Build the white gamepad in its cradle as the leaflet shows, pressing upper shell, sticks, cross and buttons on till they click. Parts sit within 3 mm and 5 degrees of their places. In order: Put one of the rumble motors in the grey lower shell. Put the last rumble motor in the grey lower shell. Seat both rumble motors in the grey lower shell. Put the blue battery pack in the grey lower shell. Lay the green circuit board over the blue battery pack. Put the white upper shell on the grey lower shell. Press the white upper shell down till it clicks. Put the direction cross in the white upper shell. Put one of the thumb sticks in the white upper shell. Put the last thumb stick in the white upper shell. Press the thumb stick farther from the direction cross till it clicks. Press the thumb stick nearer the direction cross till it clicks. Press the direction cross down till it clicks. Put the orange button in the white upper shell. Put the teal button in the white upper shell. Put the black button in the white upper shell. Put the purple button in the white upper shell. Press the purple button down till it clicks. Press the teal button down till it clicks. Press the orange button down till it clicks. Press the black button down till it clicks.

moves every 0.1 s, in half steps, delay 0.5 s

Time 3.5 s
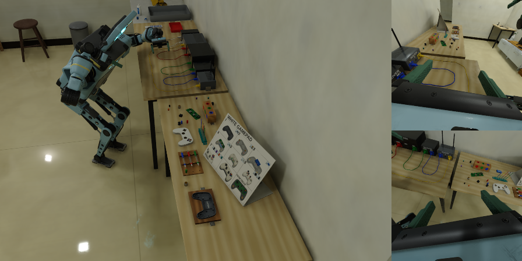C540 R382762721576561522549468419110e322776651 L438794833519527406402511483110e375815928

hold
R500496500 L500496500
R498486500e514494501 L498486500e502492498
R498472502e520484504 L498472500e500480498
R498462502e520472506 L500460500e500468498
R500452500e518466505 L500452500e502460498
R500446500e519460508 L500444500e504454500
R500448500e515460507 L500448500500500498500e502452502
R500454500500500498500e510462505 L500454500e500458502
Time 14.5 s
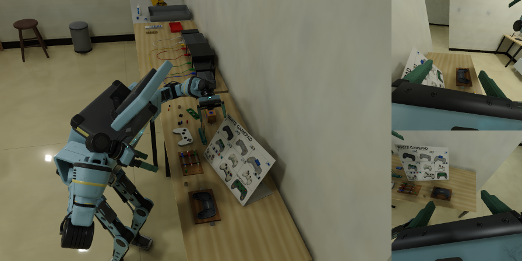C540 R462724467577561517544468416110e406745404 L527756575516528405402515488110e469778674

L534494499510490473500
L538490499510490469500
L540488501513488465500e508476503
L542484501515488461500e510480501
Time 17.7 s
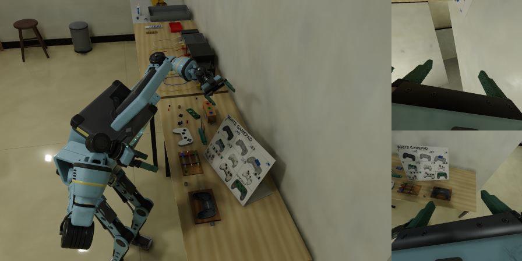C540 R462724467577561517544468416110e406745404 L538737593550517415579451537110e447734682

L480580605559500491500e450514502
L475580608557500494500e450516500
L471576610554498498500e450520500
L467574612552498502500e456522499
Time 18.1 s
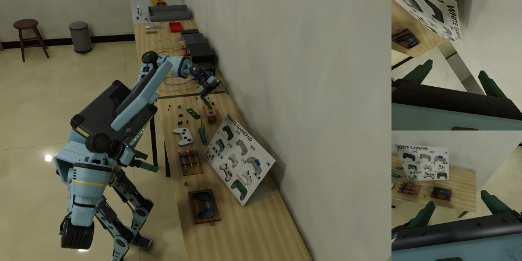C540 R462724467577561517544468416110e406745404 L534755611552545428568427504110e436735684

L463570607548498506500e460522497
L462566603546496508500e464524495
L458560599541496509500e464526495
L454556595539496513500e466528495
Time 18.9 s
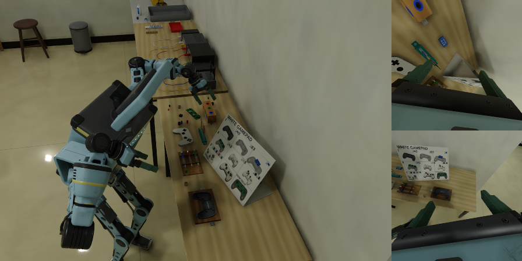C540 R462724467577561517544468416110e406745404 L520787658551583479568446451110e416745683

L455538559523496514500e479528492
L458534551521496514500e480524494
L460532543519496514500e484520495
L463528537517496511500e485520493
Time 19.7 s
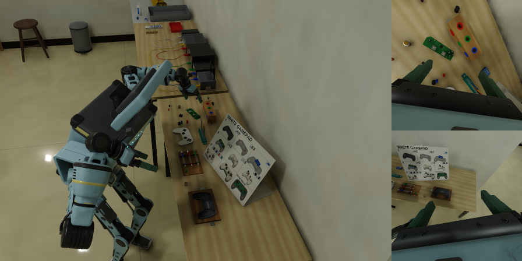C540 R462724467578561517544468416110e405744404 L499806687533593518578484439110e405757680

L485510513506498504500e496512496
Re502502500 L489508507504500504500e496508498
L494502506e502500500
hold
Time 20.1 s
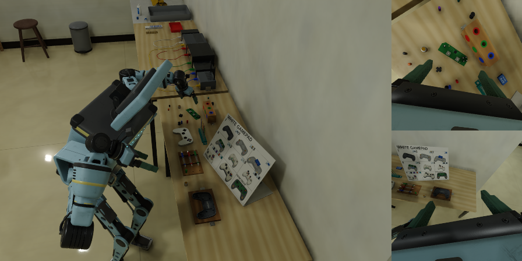C540 R462725467577561517544468416110e406745404 L493810694525593527580496440110e402761678

hold
hold
hold
L496506506500496500460
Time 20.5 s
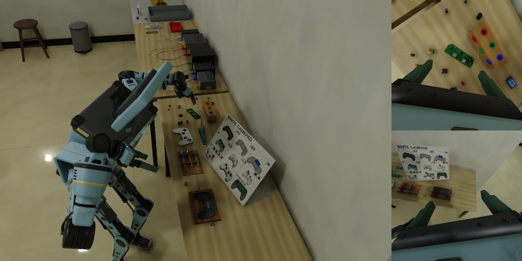C540 R462724467578561517544468416110e406745404 L490812696523593530580500440110e401763678

L489516513500492500460
L478530528500488500460
L469542540502484498460
L462552549502478498460e483502491
L460556553500476500467e488476497
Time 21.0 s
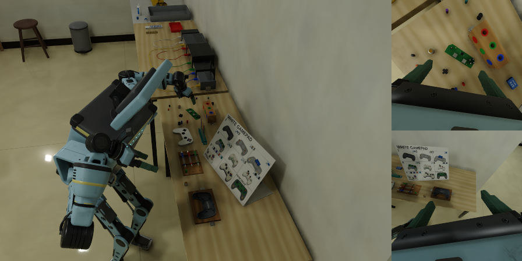C540 R462724467577561517544468416110e406745404 L490812696522593530580500440110e401763678

L460554551500478500500e500456504
L466546543502480500500e506458506
L476532530502486498500e506470504
L484520519500492500500e504484502
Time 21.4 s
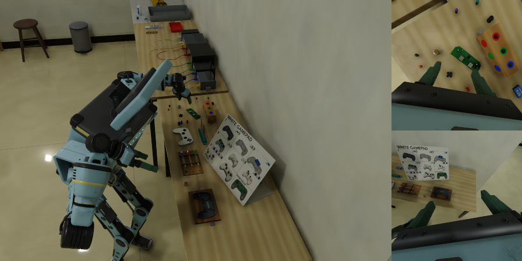C540 R462724467577561517544468416110e406745404 L485820703520592533586500449058e398764676

L493508509500496500500e506490502
Le500498500
hold
hold
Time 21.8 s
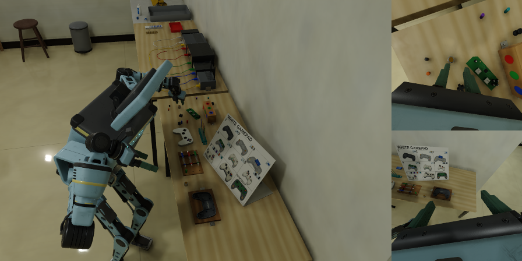C540 R462724467577561517544468416110e406745404 L477831713514592536593500464032e398755677

hold
hold
hold
L500508504e504494502
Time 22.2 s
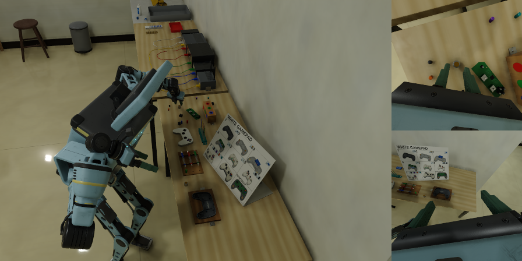C540 R462724467577561517544468416110e407745404 L475832715513592537594500466032e398755677

L501516508e515488507
L505526512e521488510
L507532515e529486512
L505528514e529486512
L503518508e519490508
L502510504e508494503
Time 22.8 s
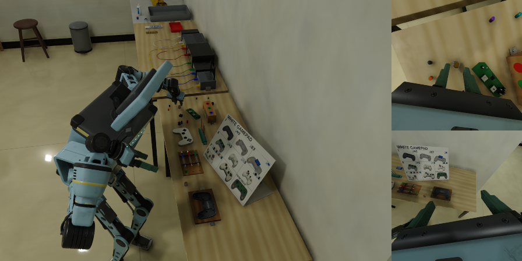C540 R462724467577561517544468416110e406745404 L475834716513592537594500466032e400753678

hold
hold
hold
hold
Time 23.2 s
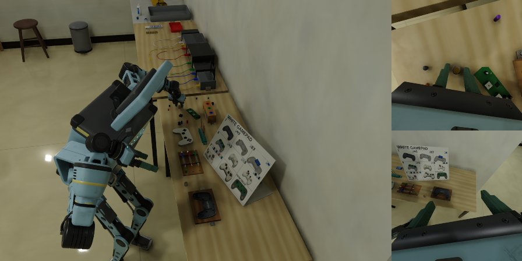C540 R463724467577561517544468416110e406745404 L476840719513592537594500466032e405751680

hold
hold
L500500500500500500482
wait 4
L500500500500500500494
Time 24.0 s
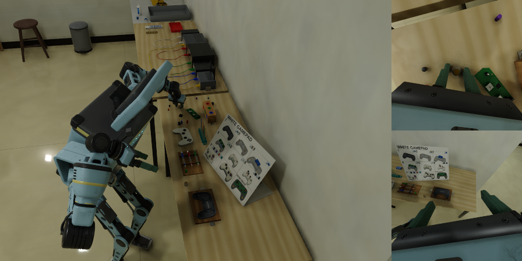C540 R462724467577561517544468416110e407745404 L476840719513592537594500466031e406751680

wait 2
L500492500
L500480498
L501466484500502500500
L507452460500506500500
L511444439500508500500
L512442423500510500500
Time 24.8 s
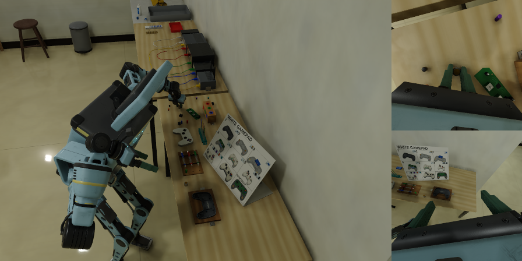C540 R462724467577561517544468416110e407745404 L476840719513592537594500466019e405750680

L513442415500512500500e483478489
L515444413498512500500e487482491
L515446413498512500500e494480494
L515448413500512500500e500482496
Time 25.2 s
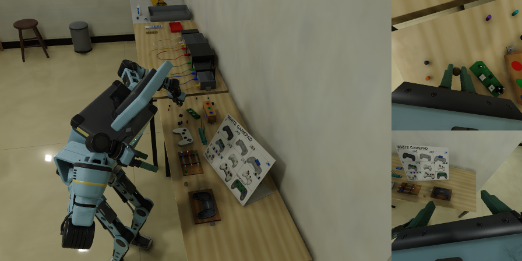C540 R462724467577561517544468416110e407745404 L477831713514592537593500464019e403746679

L531450418500514500500e522488506
L558458432500516500500e555496520
L577470440498516500500e578504530
L581484436498514500500e592512531
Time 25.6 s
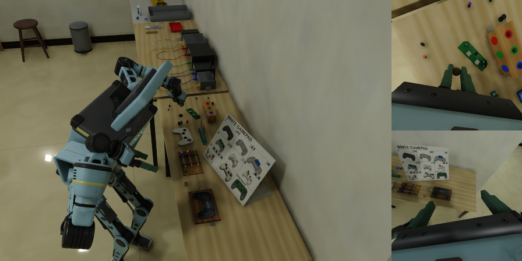C540 R462724467577561517544468416110e406745404 L481817692518592535589500455019e399740676

L578494428500512500500e600516528
L572498421500512500500e605520520
L567498417500512500500e605524514
L559500414500512500500
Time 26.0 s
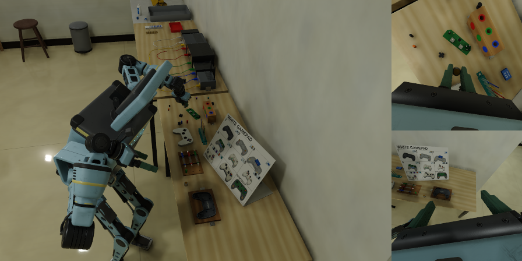C540 R462724467577561517544468416110e406745404 L490808678521592533584500446019e404738678

L553500410500510500500
L546500403498508500500
L540500401498508500500
L532500400500508500500
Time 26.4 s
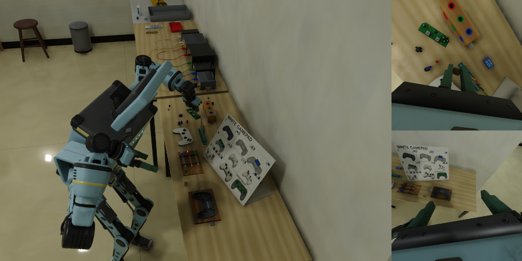C540 R462724467577561517544468416110e407745404 L508807659524592531578500437019e432743685

L524500398500508500500
L516500395500508500500
L508500396500510500500
L500500396498510500500
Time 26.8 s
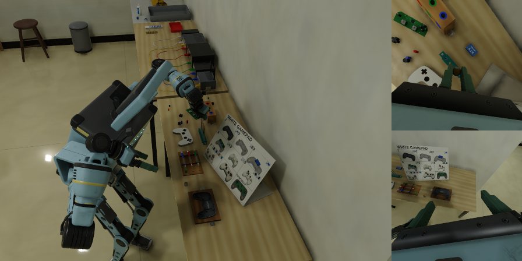C540 R462724467577561517544468416110e406745404 L518807641526592529574500433019e450746684

L492500393498508500500e590524431
L486500395500508500500
L480500398500510500500
L470502397500510502500e573514411
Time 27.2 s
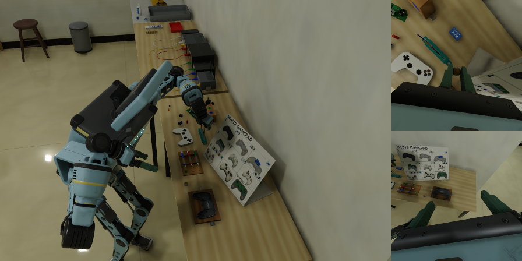C540 R463724467577561517544468416110e406745404 L523807616528592527569500427019e479756673

L464500401500512502500e568488407
L457500404500514500500e560468402
L451500406498514500500e552456400
L445500409498516502500e543448393
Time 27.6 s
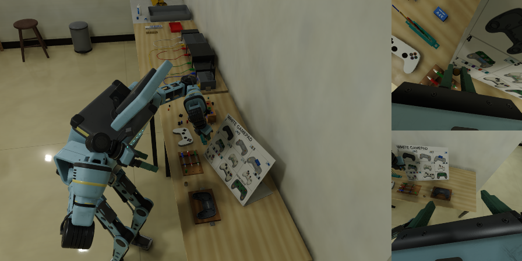C540 R463724467577561517544468416110e406745404 L520807593531592525564500423019e498761656

L453500410500516502500e535440392
L471500405500516500500e525446392
L492500403500516500500e514474399
L506500398500516502500e509496410
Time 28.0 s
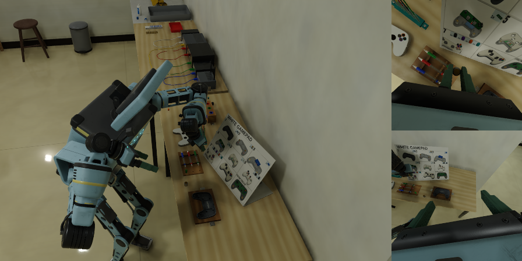C540 R463724467577561517544468416110e406745404 L511807571533592522556500417019e512756634

L514504397498514502500e503504414
L516510397498514500500
L516518397498514498500
L516528399498514500500
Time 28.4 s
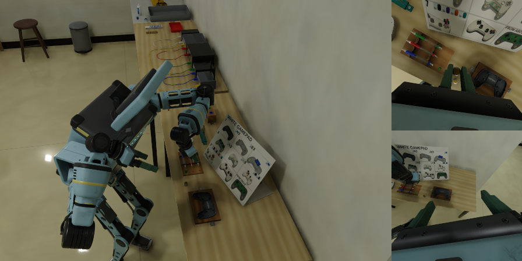C540 R462724467577561517544468416110e406745404 L505807551535592518545500411019e518746610

L516538403500514500500
L515548407498514500500
L515554411498512500500
L517556415498512500500
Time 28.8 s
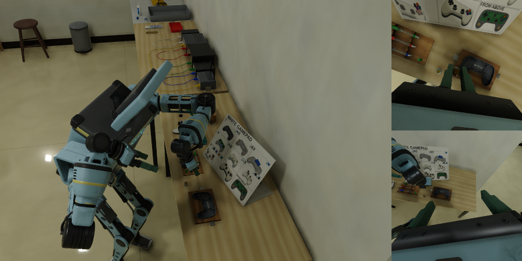C540 R462724467577561517544468416110e406745404 L508809528537592514536500407019e517747590

L515556417498512498500
L514556425498510498500
L510550447500508500500
L506538474e486516477
